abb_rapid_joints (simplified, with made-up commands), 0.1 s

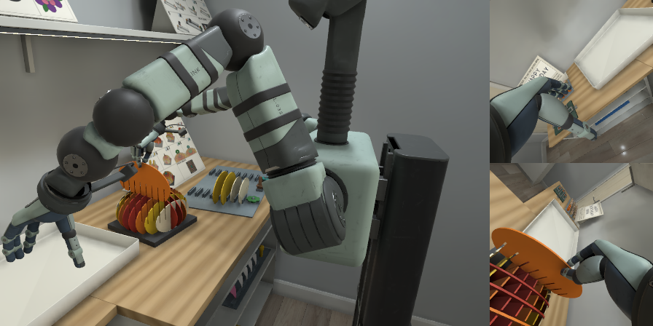R joints 122 24 8 56 -38 -49 -58, 641 -227 238, 14 6 -99, 34 93 10, 0, tips 13 33 104, 14 45 105, 6 38 53, -8 36 47. L joints 154 -13 -58 122 -55 -10 -15, 440 350 298, 0 0 -100, -100 0 0, 81, tips 13 10 103, 18 -89 104, 3 -89 105, -11 -90 102. Torso joints 730. Base. Camera 49 712 607, 24 -92 -31, -96 -27 4
T_ROB_R: MoveAbsJ [121.5,23.6,8.2,56.1,-37.6,-49.4,-57.6], v10, fine, tool0;
T_ROB_R: g_MoveTo 0.0;
T_ROB_R: Set_thumb [12.5,33.3,104.0];
T_ROB_R: Set_index [13.8,44.6,105.2];
T_ROB_R: Set_middle [5.5,37.5,53.2];
T_ROB_R: Set_ring [-8.5,35.9,47.3];
T_ROB_L: MoveAbsJ [154.2,-12.7,-57.7,122.0,-54.9,-9.8,-14.7], v10, fine, tool0;
T_ROB_L: g_MoveTo 80.6;
T_ROB_L: Set_thumb [12.6,10.3,103.3];
T_ROB_L: Set_index [17.7,-89.0,104.3];
T_ROB_L: Set_middle [3.4,-89.5,105.3];
T_ROB_L: Set_ring [-10.5,-90.1,102.1];
Set_torso [730.4];
Set_base [0.0,0.0,0.0];

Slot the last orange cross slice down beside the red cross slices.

T_ROB_R: MoveAbsJ [120.3,23.5,7.7,56.6,-37.7,-47.7,-58.5], v80, fine, tool0;
T_ROB_R: Set_thumb [12.9,39.4,101.9];
T_ROB_R: Set_index [14.8,38.3,102.7];
T_ROB_R: Set_middle [5.5,37.5,53.1];
T_ROB_R: Set_ring [-8.5,35.9,47.2];
Set_base [-0.1,-0.2,0.0];
